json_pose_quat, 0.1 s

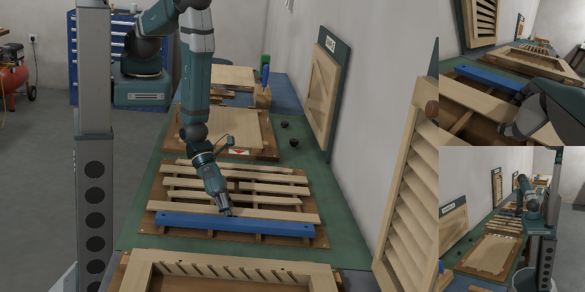R 235 -477 5, 48 -15 -87, -30 -95 0, 25, tips 15 19 124, 15 74 125, 6 44 68. Base. Camera -157 -1546 643, 29 88 -37, 96 -27 8
{"arm": {"position": [0.235, -0.477, 0.005], "rotation": [0.039, 0.955, -0.145, 0.257], "gripper": 0.025, "thumb": [0.015, 0.019, 0.124], "index": [0.015, 0.074, 0.125], "middle": [0.006, 0.044, 0.068]}, "base": [0.000, 0.000, 0.000]}

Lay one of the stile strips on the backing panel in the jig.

{"arm": {"position": [0.235, -0.477, 0.015], "gripper": 0.010, "thumb": [0.016, 0.031, 0.122], "index": [0.016, 0.062, 0.123], "middle": [0.006, 0.044, 0.065]}}
